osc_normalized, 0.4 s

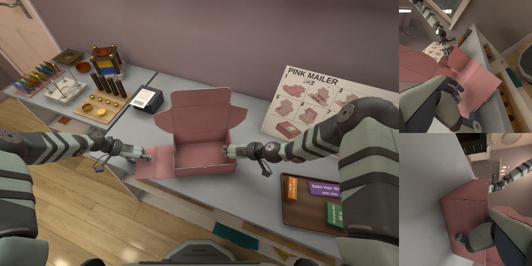R 511 -128 34, 59 10 -80, -10 99 6, 4, tips 15 32 103, 20 47 104, 4 49 103, -10 49 102. L 477 240 7, 2 -17 -99, -9 98 -17, 32, tips 12 -9 91, 13 -69 91, 5 -37 63, -8 -34 55. Base. Head 0 54. Camera 122 1 710, 58 0 -81, 0 -100 0

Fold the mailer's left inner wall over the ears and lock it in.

[0.000, 0.000, 0.000, 0.000, 0.000, 0.000, 0.99, 0.000, 0.000, 0.000, 0.000, 0.000, 0.000, 0.000, 0.000, 0.000, 0.000, 0.000, 0.000, -0.001, -0.032, -0.015, 0.000, 0.000, 0.000, 0.23, 0.005, -0.007, 0.001, 0.000, 0.000, 0.000, 0.000, 0.000, 0.000, 0.000, 0.000, 0.000, 0.000, 0.000, 0.000, 0.000, 0.000]
